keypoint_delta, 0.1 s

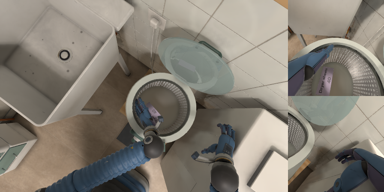R 301 792 -133, 0 100 0, 59 0 81, 116, tips 15 -27 139, 23 111 142, 6 111 142, -11 111 137. L 71 849 9, 57 66 49, 82 -46 -34, 30, tips 62 -120 84, 27 -161 110, 5 -169 121, -18 -162 112. Camera 1523, 0 100 8, 100 0 0

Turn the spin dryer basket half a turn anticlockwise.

R500501500501499499501499499 L500497500505500499480508507t500500500i503487481m504485480r500501501
